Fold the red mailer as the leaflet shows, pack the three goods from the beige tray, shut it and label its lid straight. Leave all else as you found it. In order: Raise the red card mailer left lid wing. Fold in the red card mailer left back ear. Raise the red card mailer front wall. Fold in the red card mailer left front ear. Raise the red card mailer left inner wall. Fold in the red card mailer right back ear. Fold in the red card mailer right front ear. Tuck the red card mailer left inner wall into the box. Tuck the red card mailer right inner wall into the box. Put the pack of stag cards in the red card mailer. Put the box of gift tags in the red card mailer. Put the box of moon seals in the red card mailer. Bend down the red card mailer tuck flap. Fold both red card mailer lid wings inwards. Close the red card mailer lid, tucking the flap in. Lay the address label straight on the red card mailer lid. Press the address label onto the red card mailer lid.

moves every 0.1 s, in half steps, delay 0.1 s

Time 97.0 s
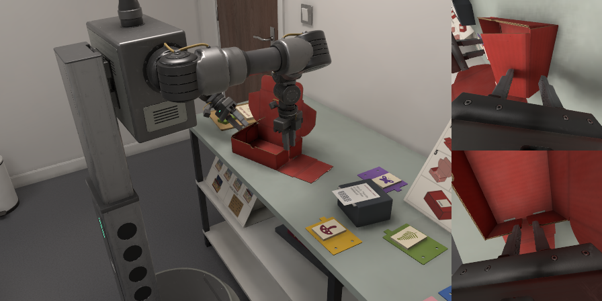C529 R541689579504600504571495570024e549586527 L502686617565567463466568564050e418610687

L510514483534486532500
L509508499524492520500
hold
hold
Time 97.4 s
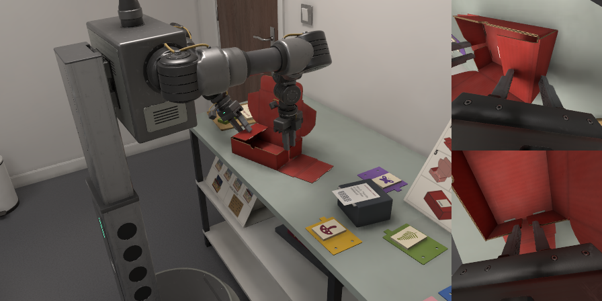C529 R541689579504600504571495570024e549586527 L503688614555581480451550571050e437606682

hold
hold
L502518499517490518488
L502528496529480531500
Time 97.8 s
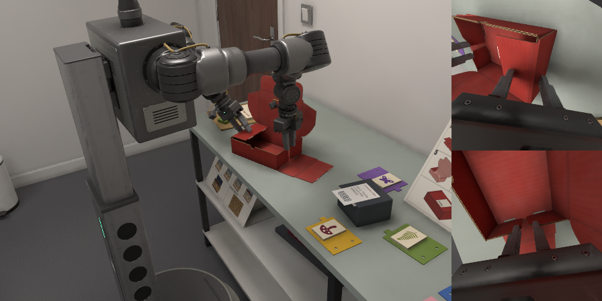C529 R541689579504600504571495570024e549587527 L503688614554582480451550571050e438606682

L505534497538478537500
R502518496 L507534500538482537497
L508538504534486532500
L508538504529488529500e595494398
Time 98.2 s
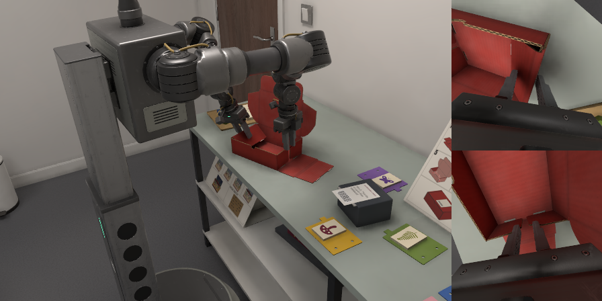C529 R541689579504600504571495570024e549586527 L502693613535594505434521572037e464600667

L497538514523490523500
L487534521517492518500
L486526522
L491512516503498505503
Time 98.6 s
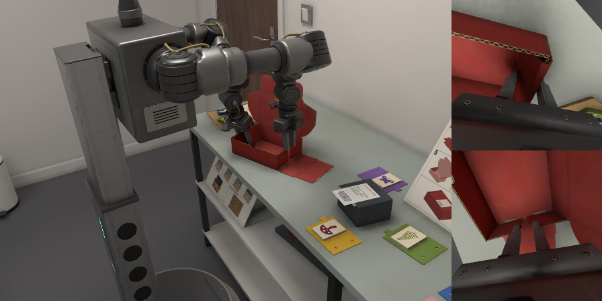C529 R541689579504600504571495570024e549587527 L502699615521596520428502570036e477600653

L497506509502500503500
L497506509
hold
hold
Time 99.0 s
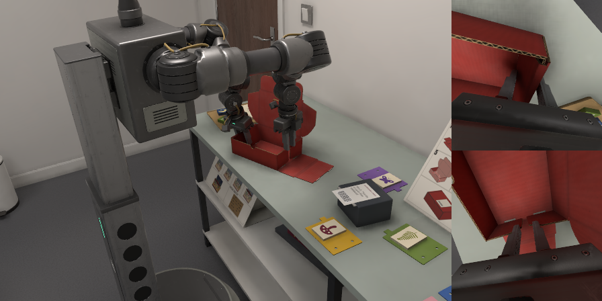C529 R541689579504600504571495570024e549587527 L501699615521596520428501569037e477600652

hold
hold
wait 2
L500504507501500502467
hold
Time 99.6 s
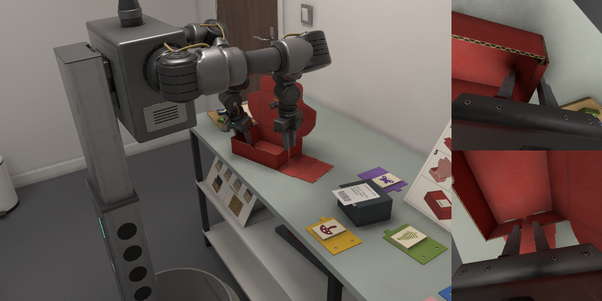C529 R541689579504600504571495570024e549587527 L501699616521596520428501569040e477600652

hold
hold
L497504507
hold
